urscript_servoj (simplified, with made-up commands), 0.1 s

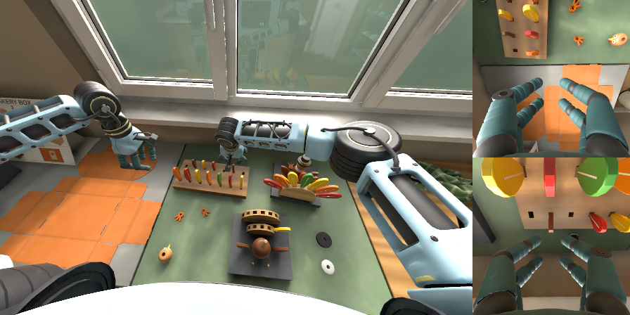R joints 87 0 -105 72 71 -71 -9, 540 57 121, 35 -2 -94, 6 100 0, 29, tips 18 -22 131, 19 22 131, -19 22 131, -19 -22 131. L joints 103 79 -101 117 -87 90 -143, 412 338 221, 0 0 -100, -100 1 0, 24, tips 19 20 131, 19 -20 131, -19 -20 131, -19 20 131. Torso joints 689. Base. Camera 130 9 634, 62 6 -78, 9 -100 0
right: servoj([1.5176, 0.0064, -1.8240, 1.2609, 1.2318, -1.2432, -0.1511])
right: rq_move(190)
right: set_thumb([0.018, -0.022, 0.131])
right: set_index([0.019, 0.022, 0.131])
right: set_middle([-0.019, 0.022, 0.131])
right: set_ring([-0.019, -0.022, 0.131])
left: servoj([1.7898, 1.3746, -1.7589, 2.0355, -1.5255, 1.5709, -2.4992])
left: rq_move(200)
left: set_thumb([0.019, 0.020, 0.131])
left: set_index([0.019, -0.020, 0.131])
left: set_middle([-0.019, -0.020, 0.131])
left: set_ring([-0.019, 0.020, 0.131])
set_torso([0.689])
set_base([0.000, 0.000, 0.0000])

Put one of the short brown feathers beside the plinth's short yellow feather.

right: servoj([1.5018, -0.0007, -1.8316, 1.2477, 1.2203, -1.2299, -0.1481])
right: set_index([0.019, 0.022, 0.132])
left: servoj([1.7893, 1.3750, -1.7590, 2.0345, -1.5251, 1.5705, -2.5004])
left: set_thumb([0.019, 0.021, 0.131])
left: set_index([0.019, -0.021, 0.131])
left: set_ring([-0.019, 0.019, 0.131])
set_base([0.000, 0.000, 0.0001])
